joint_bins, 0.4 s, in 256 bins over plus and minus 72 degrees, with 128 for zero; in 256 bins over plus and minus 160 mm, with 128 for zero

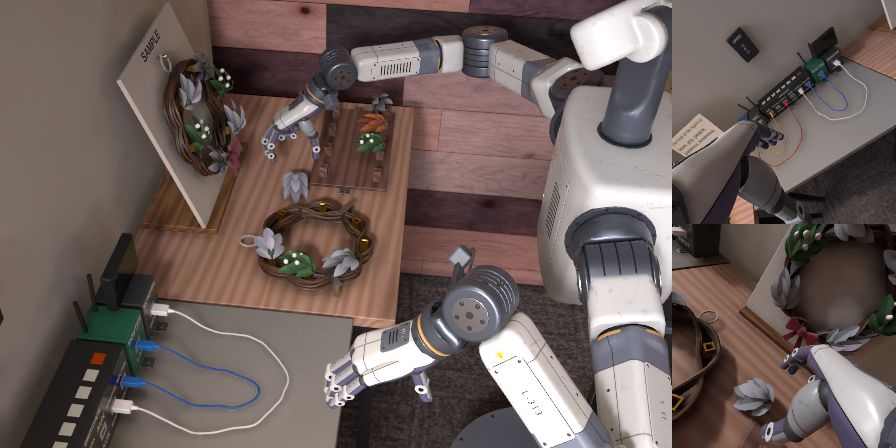R joints 62 62 -64 88 74 -55 17, 622 -361 79, -6 9 -99, 99 16 -4, 79, tips 15 0 124, 24 93 125, 6 94 125, -10 40 66, -22 39 59. L joints -14 76 52 131 83 -96 30, 380 403 284, 0 0 -100, -100 0 0, 96, tips 15 12 123, 21 -106 124, 4 -106 125, -13 -107 122, -28 -104 102. Torso joints 659. Base. Camera 371 1054 1141, 8 -75 -66, -99 -12 1

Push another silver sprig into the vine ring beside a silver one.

128 120 119 145 84 111 149 210 128 126 128 128 128 128 128 129 128 128 129 129 128 128 128 128 128 128 128 128 128 128 255 128 128 128 128 128 128 128 128 128 128 128 128 128 128 128 128 128 128 128
